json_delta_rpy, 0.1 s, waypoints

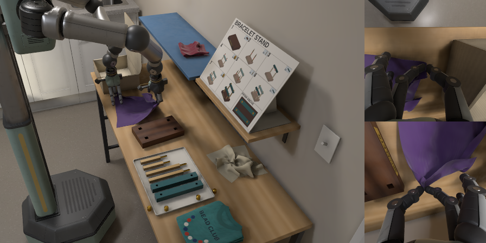R 566 -104 113, 14 23 -96, -3 97 23, 1, tips 0 -12 145, 23 77 145, 0 7 146, -23 77 145. L 388 136 39, 6 14 -99, 8 99 15, 0, tips 0 10 146, 23 -77 145, 0 -5 148, -23 -78 145. Base. Camera 81 -1495 1113, 33 72 -61, 92 -39 3

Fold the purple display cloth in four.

{"right": {"position": {"x": -0.8, "y": -0.5, "z": 0.0}, "rotation": {"roll": -0.5, "pitch": 0.1, "yaw": 0.0}, "thumb": {"thumb_x": 0.0, "thumb_y": 7.0, "thumb_z": -3.1}, "index": {"index_x": 0.0, "index_y": -0.1, "index_z": 0.0}, "middle": {"middle_x": 0.0, "middle_y": -9.1, "middle_z": -4.0}, "ring": {"ring_x": 0.0, "ring_y": 0.1, "ring_z": -0.1}}, "left": {"position": {"x": -2.9, "y": 3.9, "z": -2.1}, "rotation": {"roll": 0.1, "pitch": 0.1, "yaw": 0.1}, "thumb": {"thumb_x": 0.0, "thumb_y": -10.4, "thumb_z": -4.5}, "index": {"index_x": 0.0, "index_y": -0.7, "index_z": -0.4}, "middle": {"middle_x": 0.0, "middle_y": 17.7, "middle_z": -8.8}, "ring": {"ring_x": 0.0, "ring_y": -0.2, "ring_z": -0.1}}, "base": {"forward": 0.0, "left": -0.3, "turn_left": 0.0}}
